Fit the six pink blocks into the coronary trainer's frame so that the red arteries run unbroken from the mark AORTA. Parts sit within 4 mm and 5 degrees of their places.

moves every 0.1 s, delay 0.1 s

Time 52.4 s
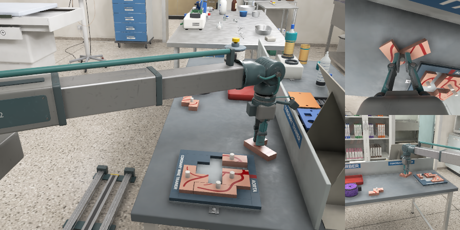C526 R568624460500600500508500400012e545567451

R499475499
R497468498500498500500
R494466495500495500500
R485472487500488500500
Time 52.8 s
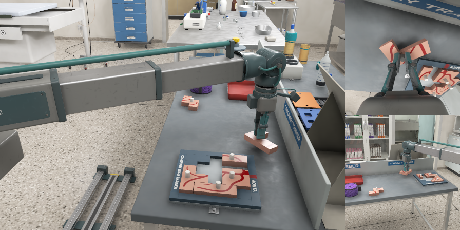C526 R568617460500600500510500400012e545562451

R474481477500480500500
R461490466500470500500
R452495458500463500500
R446498453500458500500
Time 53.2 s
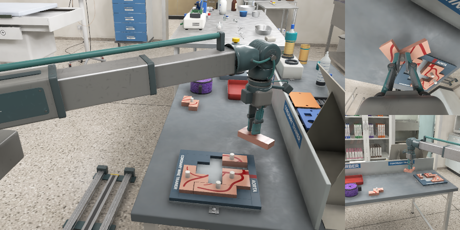C526 R557610450500600500538500407012e534555442

R445499452500457501500
R450500456500461501500
R457500462500466501500
R470501474500476500500
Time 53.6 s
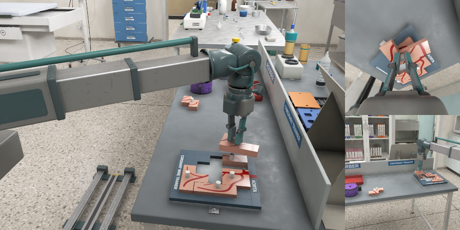C526 R542610437500600500571500429012e520555431

R481502484499485500500
R491506492499492500500
R497510497
R499513499
